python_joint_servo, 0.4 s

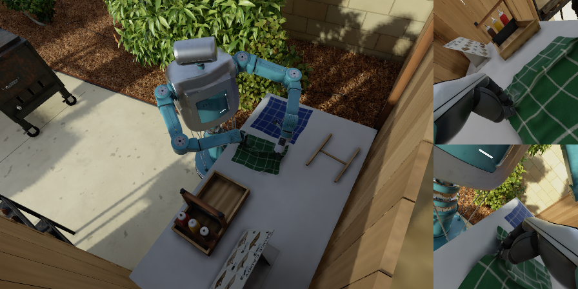R joints 82 13 -93 91 103 -59 -55, 363 65 55, 0 0 -100, -57 82 0, 0, tips 13 39 125, 21 48 125, 5 49 125. L joints 74 49 -78 90 85 -47 -19, 551 194 54, 0 0 -100, -58 82 0, 0, tips 16 -34 125, 21 -48 125, 8 -48 125. Torso joints 279. Base. Camera 1197 -304 1330, -57 14 -81, 43 89 -15
right.servo_j([1.426, 0.220, -1.626, 1.590, 1.801, -1.036, -0.960])
right.gripper.move(0.000)
right.move_thumb(0.013, 0.039, 0.125)
right.move_index(0.021, 0.048, 0.125)
right.move_middle(0.005, 0.049, 0.125)
left.servo_j([1.291, 0.850, -1.370, 1.579, 1.481, -0.823, -0.325])
left.gripper.move(0.000)
left.move_thumb(0.016, -0.034, 0.125)
left.move_index(0.021, -0.048, 0.125)
left.move_middle(0.008, -0.048, 0.125)
torso.move(0.279)
base.move(0.000, 0.000, 0.000)

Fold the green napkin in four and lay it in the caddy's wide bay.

right.servo_j([1.440, 0.222, -1.611, 1.601, 1.810, -1.052, -0.946])
right.move_thumb(0.020, 0.073, 0.107)
right.move_index(0.019, 0.033, 0.118)
right.move_middle(0.004, 0.034, 0.115)
left.servo_j([1.306, 0.856, -1.359, 1.592, 1.489, -0.844, -0.316])
left.move_thumb(0.020, -0.068, 0.109)
left.move_index(0.018, -0.026, 0.113)
left.move_middle(0.005, -0.038, 0.119)
